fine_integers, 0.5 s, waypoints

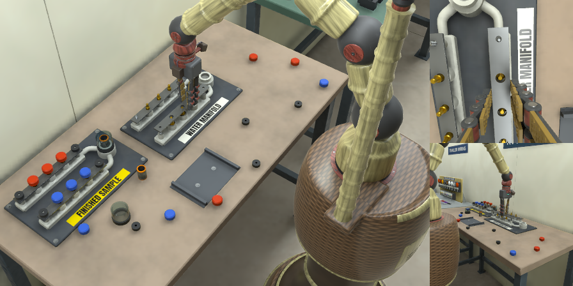R 612 117 969, 0 0 -100, -100 -10 0, 27. Base. Camera -358 1042 2297, 44 -48 -76, -74 -67 0
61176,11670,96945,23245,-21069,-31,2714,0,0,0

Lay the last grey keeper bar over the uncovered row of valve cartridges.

61113,11657,94883,23266,-21084,-43,48,-7,0,0
